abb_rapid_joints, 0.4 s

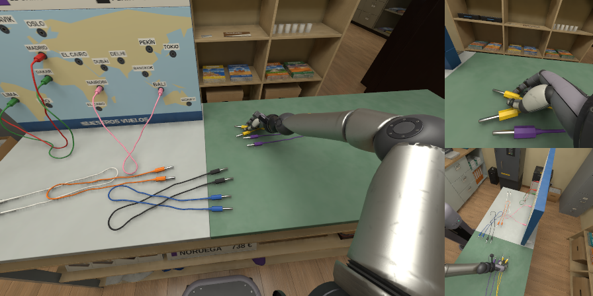R joints 122 37 26 85 -29 0 31, 651 -162 11, 23 63 -74, 94 -34 0, 5, tips 13 26 105, 13 50 106, 5 36 63, -8 34 56. Torso joints 669. Base. Head -6 49. Camera 128 -10 490, 66 -6 -75, -10 -99 0
MoveAbsJ [121.9,37.2,26.1,85.5,-29.1,-0.4,30.8], vmax, fine, tool0;
g_MoveTo 4.7;
Set_thumb [13.4,26.0,104.5];
Set_index [13.4,50.2,106.0];
Set_middle [5.3,36.5,62.8];
Set_ring [-8.2,33.5,56.0];
Set_torso [669.3];
Set_base [0.0,0.0,0.0];
Set_head [-5.7,48.7];

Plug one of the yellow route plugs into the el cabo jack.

MoveAbsJ [121.7,37.2,26.2,85.4,-29.1,-0.3,30.7], vmax, fine, tool0;
g_MoveTo 0.0;
Set_thumb [14.3,41.7,98.7];
Set_index [16.2,34.8,99.1];
Set_middle [5.3,36.6,58.7];
Set_ring [-8.2,33.5,53.0];
